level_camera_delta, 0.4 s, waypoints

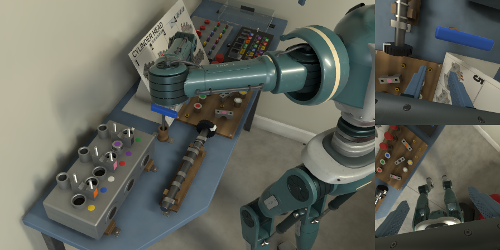R 442 526 1090, 0 100 0, 88 0 47, 110. L 33 811 909, 0 100 0, -93 0 37, 41. Base. Camera 942, 5 72 69, 100 -7 0

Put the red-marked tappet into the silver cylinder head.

R500501500500500500500 L565549573500500500500 B500500500
